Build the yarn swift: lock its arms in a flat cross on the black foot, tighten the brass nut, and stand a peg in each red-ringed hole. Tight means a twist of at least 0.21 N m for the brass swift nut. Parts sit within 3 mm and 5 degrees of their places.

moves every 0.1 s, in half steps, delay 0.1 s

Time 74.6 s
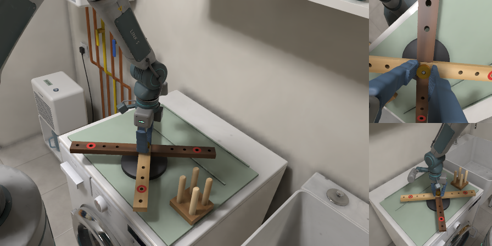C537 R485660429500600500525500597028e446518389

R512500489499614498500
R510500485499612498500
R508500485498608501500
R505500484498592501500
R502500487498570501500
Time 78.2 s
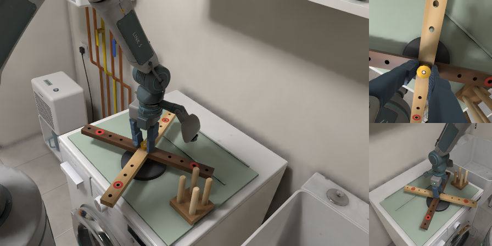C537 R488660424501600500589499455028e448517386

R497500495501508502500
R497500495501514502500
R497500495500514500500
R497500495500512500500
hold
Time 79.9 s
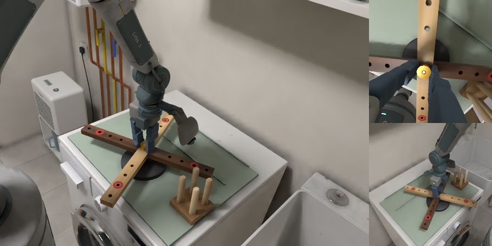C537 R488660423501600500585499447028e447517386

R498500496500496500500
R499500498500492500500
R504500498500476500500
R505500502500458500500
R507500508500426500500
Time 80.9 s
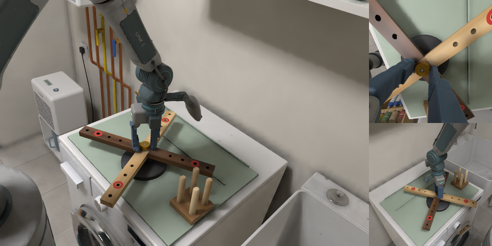C537 R489660426500600500593500537037e448518388

R488500502502464499500
R490500499502484499500
R492500498500500500500
R495500498500506500500
hold
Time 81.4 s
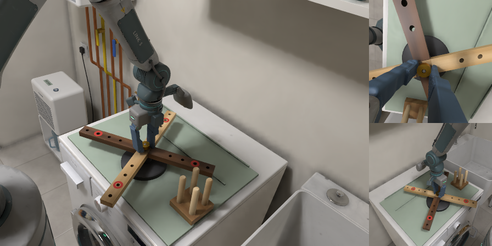C537 R488660427501600500576499565029e447518388

hold
R497500499501506502500
R497500499501508502500
R497500499500510500500
R496500497500512500500
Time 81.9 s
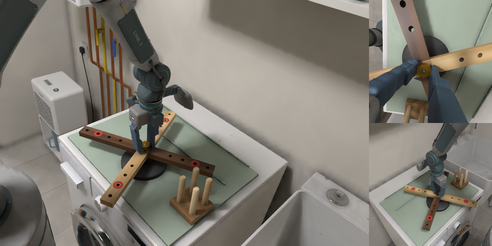C537 R488660427500600500578499563028e447518388

R496500497500512500500
R496500497498510501500
hold
R496500497501506502500
hold
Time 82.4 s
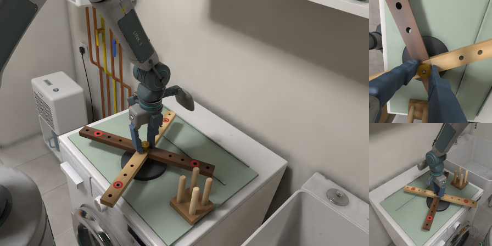C537 R488660427501600500581499558028e447518388

hold
R496500497500506500500
R498500496500508500500
R498500496500510500500
hold
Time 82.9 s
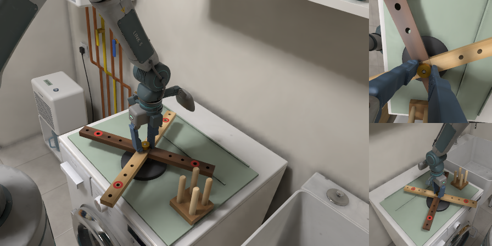C537 R488660427501600500582499557028e447518388

R498500496498506501500
hold
hold
R498500496501510502500
R498500496501518502500
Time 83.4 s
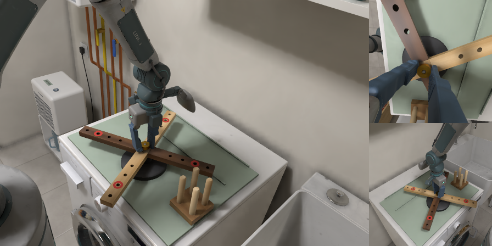C537 R488660427501600500584499554028e447518388

R500500496500520500500
R500500496500518500500
hold
hold
hold
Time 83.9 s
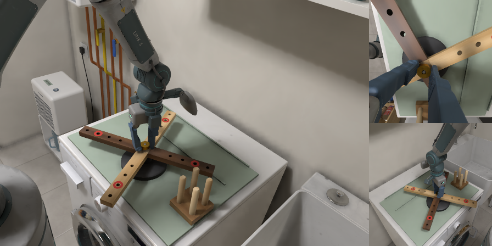C537 R488660427500600500589500545028e448518388

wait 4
R499498498500500500500
hold
hold
hold
R499498498500500500510
R498500496500500500509
R499498498500498500500
R499498498500496500500
R499496498500494500500
R499494498500494500500
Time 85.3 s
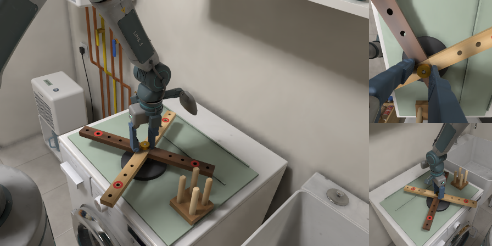C537 R488660427500600500589500546037e447518388

R497494499
R497496499500498500500
hold
R497498499500500500463
hold
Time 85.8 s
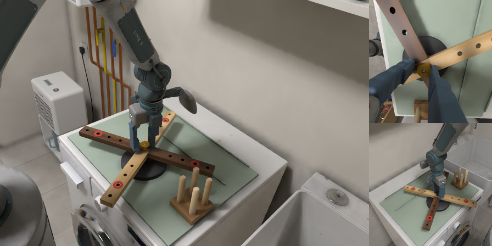C537 R488660427500600500587500549037e447517388

hold
hold
hold
R497498499
R497498499500502500500
R497498499500508500500
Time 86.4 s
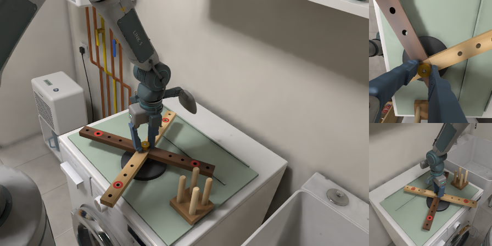C537 R488660427500600500587499549028e447517388

R498498496498512501500
R498498496498516501500
R498498496500514500500
R498498496500512500500
hold
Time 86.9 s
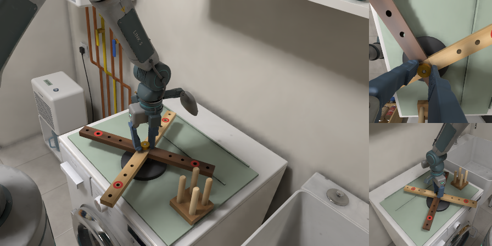C537 R488660426500600500591499542028e447517387

R498498496500508500500
R498498496500508500500
R498498496498508501500
R499498498500500500500
hold
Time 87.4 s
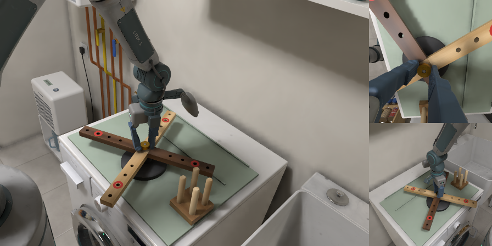C537 R488660426501600500592499538028e447517387

hold
hold
hold
R499498498500500500500
R499498498500502500500
R499498498500504500500
R499498498500506500500
R499498498500500500500
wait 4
R499498498500500500510
R499498498500500500509
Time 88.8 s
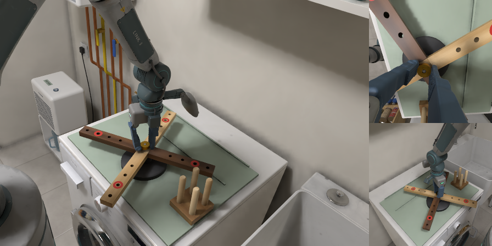C537 R488660426501600501592499539028e447517387

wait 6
R496498500
hold
hold
R500494500
R503490501
R503476501
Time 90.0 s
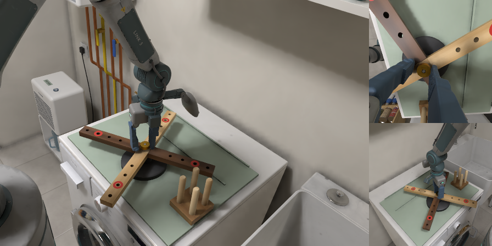C537 R488660426501600500592499539037e447517387

R501462497500498500500
R508448482500484500500
R520442466500468500493
R537446442500448500500
R548454424500434500500
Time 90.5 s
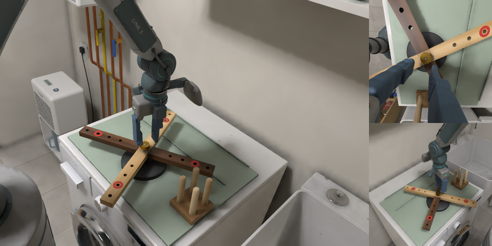C537 R492649422500600501585499552037e444513382

R551466418500426500500
R552474420499422498500
R552482420497422499500
R553486417497426499500
R550496421499436498500
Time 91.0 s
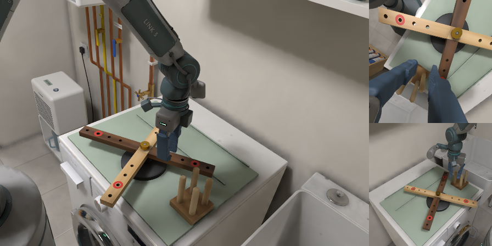C537 R506642402500600501534499594030e446509369

R544504431499450498500
R528514455497468499500
R513518477497484499500
R501514493
hold
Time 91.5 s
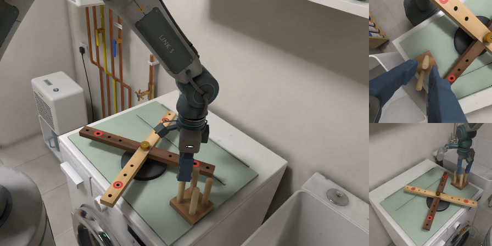C537 R514645389500600500502500600030e452511364

R496498500500500500500
hold
hold
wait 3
R497506499
R498518501
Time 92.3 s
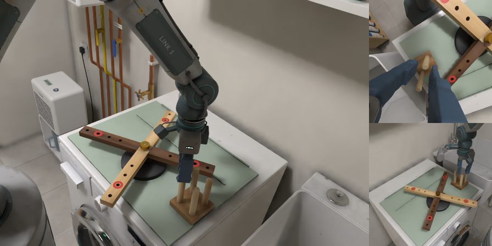C537 R514645389500600500502500600030e453511364

R498528501
R498532501
R497530499
R496526497
R497516495
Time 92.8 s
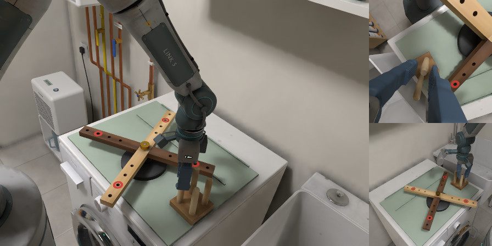C537 R514653389500600500502500600030e457514366

R498512492
hold
R496500497
hold
R497496499500500500470
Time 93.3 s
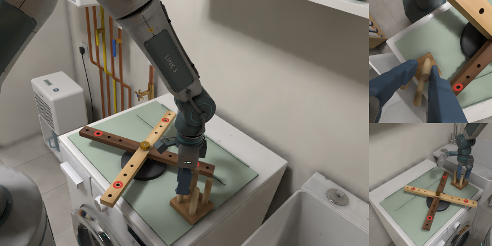C537 R514656388500600500502500600030e459516366

hold
R497498499
hold
hold
hold
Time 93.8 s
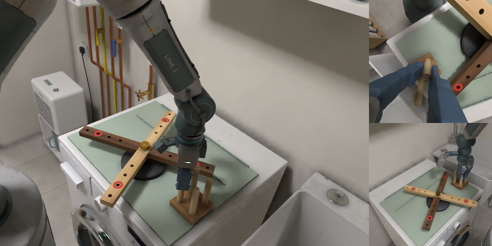C537 R514655388500600500502500600016e459516366

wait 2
R497484499
R497466499
R497448499
R494438501
R482434510
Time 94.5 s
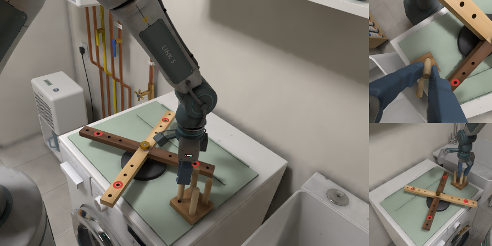C537 R514648388500600500502500600016e455513364

R465436523
R440444544
R419450560
R406458569
R400468572
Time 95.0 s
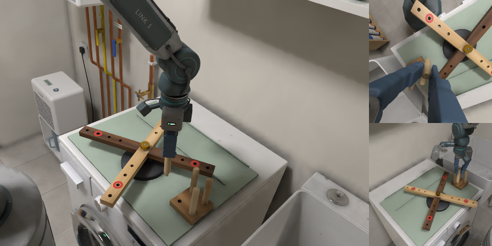C537 R501634398501600500502500600016e441505364

R398476573
R399480575
R399486575
R399490575
R398494576
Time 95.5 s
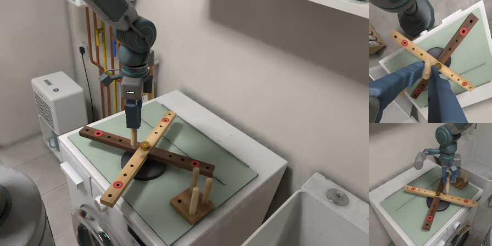C537 R476629417501600499502500600016e426500367

R398498576
R401506574
R408514570
R424522557
R443526542
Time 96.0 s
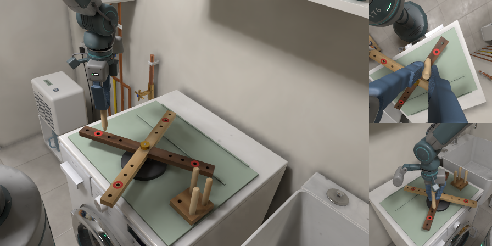C537 R451630436501600499502500600016e418501373

R468530524
R487528509
R498518501
R501504497
hold
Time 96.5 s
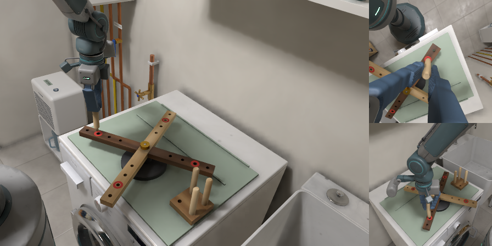C537 R445637440500600500502500600016e418503380

hold
hold
hold
R501498497
hold
R501498497
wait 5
R499500498
R501502497
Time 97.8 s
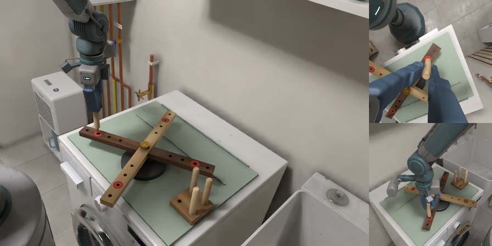C537 R446637440500600500502500600016e418503380

R501504497
R502504499
R502504499
R501506497
R498506496
